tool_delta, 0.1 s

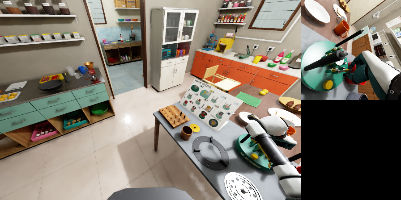R 683 566 264, 11 95 -28, 98 -6 19, 1, tips 16 34 124, 17 56 125, 7 45 62, -10 43 56, -22 42 51. Base. Head -1 39. Camera 727, 0 64 77, 100 0 0

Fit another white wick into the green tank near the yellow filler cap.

R502500506500500500499t501510497i501491496m500500501r500499500l500500500 B500500500
